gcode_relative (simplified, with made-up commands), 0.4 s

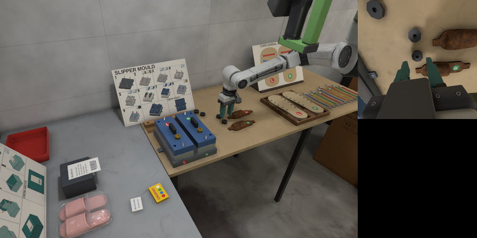R 769 138 35, 0 0 -100, 12 -99 0, 40. Base. Camera -56 762 717, 75 -32 -58, -39 -92 1

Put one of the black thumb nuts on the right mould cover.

G91 G1 X-0.7 Y-0.1 Z-8.0
